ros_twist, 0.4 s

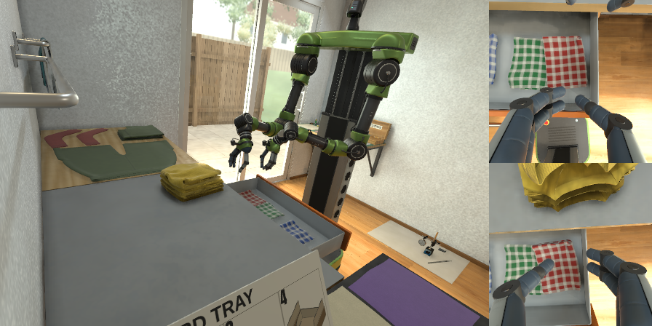R 583 -140 894, 30 -2 -96, -5 -100 1, 48, tips 0 -33 146, 12 32 147, -12 32 147. L 427 -95 888, 37 -3 -93, -15 -99 -3, 13, tips 0 15 146, 12 -15 147, -12 -15 147. Base. Camera 1382 752 1382, -64 -67 -36, -75 65 12

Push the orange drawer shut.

right_twist: {linear: {x: -0.045, y: -0.097, z: 0.006}, angular: {x: -0.04, y: -0.14, z: 0.12}}
right_gripper: {position: 0.060}
right_thumb: {thumb_x: 0.000, thumb_y: 0.000, thumb_z: 0.000}
right_index: {index_x: 0.000, index_y: 0.000, index_z: 0.000}
right_middle: {middle_x: 0.000, middle_y: 0.000, middle_z: 0.000}
left_twist: {linear: {x: -0.062, y: 0.036, z: -0.020}, angular: {x: 0.11, y: -0.23, z: -0.28}}
left_gripper: {position: 0.000}
left_thumb: {thumb_x: 0.000, thumb_y: -0.019, thumb_z: 0.000}
left_index: {index_x: 0.000, index_y: 0.014, index_z: 0.000}
left_middle: {middle_x: 0.000, middle_y: 0.014, middle_z: 0.000}
cmd_vel: {linear: {x: 0.000, y: 0.000}, angular: {z: 0.000}}
